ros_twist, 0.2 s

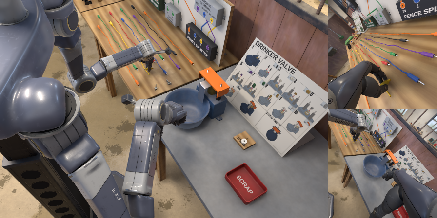R 362 -62 233, 0 0 -100, 71 70 0, 96, tips 15 -12 123, 24 105 124, 6 106 125, -10 40 66, -22 39 60. L 395 463 28, -2 1 -100, -12 -99 -1, 8, tips 16 -35 125, 24 -58 126, 7 -58 125, -10 -42 56, -22 -42 51. Base. Camera 225 -578 978, 15 61 -78, 97 -24 -1

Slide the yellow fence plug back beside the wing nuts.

right_twist: {linear: {x: 0.000, y: 0.000, z: 0.000}, angular: {x: 0.00, y: 0.00, z: 0.00}}
right_gripper: {position: 0.096}
right_thumb: {thumb_x: 0.000, thumb_y: 0.000, thumb_z: 0.000}
right_index: {index_x: 0.000, index_y: 0.000, index_z: 0.000}
right_middle: {middle_x: 0.000, middle_y: 0.000, middle_z: 0.000}
right_ring: {ring_x: 0.000, ring_y: 0.000, ring_z: 0.000}
right_little: {little_x: 0.000, little_y: 0.000, little_z: 0.000}
left_twist: {linear: {x: 0.000, y: -0.052, z: -0.003}, angular: {x: -0.03, y: -0.01, z: 1.28}}
left_gripper: {position: 0.000}
left_thumb: {thumb_x: 0.000, thumb_y: 0.000, thumb_z: 0.000}
left_index: {index_x: 0.000, index_y: 0.000, index_z: 0.000}
left_middle: {middle_x: 0.000, middle_y: 0.000, middle_z: 0.000}
left_ring: {ring_x: 0.000, ring_y: 0.000, ring_z: 0.000}
left_little: {little_x: 0.000, little_y: 0.000, little_z: 0.000}
cmd_vel: {linear: {x: 0.000, y: 0.000}, angular: {z: 0.00}}
